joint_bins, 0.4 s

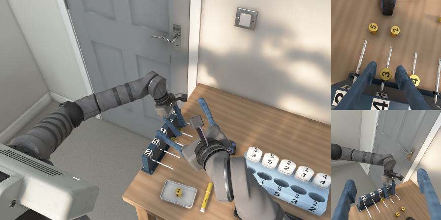R joints 69 38 -43 136 -128 70 -17, 433 38 1243, 38 87 -32, 89 -24 39, 124. L joints 53 40 -50 78 -129 92 -71, 637 237 849, 16 -41 -90, -93 -37 0, 39. Camera 70 -293 1822, 46 50 -74, 71 -70 -3

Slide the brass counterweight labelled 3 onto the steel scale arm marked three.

128 128 128 128 128 128 128 255 126 127 128 126 128 125 127 80
